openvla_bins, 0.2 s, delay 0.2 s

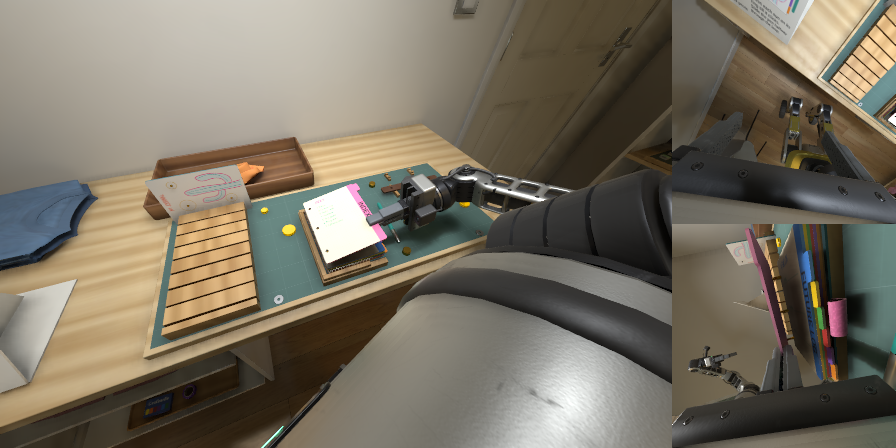R 76 -5 454, -92 38 -7, 19 61 77, 2. L -357 80 14, 0 67 74, 75 -49 44, 110. Base. Head -41 48. Camera 428, 0 -68 -74

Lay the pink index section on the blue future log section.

128 130 130 128 128 128 0 128 128 128 128 128 128 255 128 128 128 128 128
